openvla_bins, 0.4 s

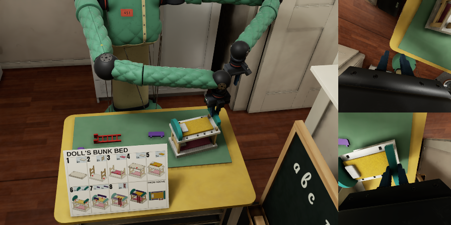R 218 4 1631, -4 70 72, 95 -20 25, 17. L 323 -149 1752, -5 70 71, -95 20 -26, 31. Base. Camera 1360, 4 -70 -71

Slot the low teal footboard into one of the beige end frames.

129 133 133 128 126 128 19 128 128 128 128 128 128 71 128 128 128
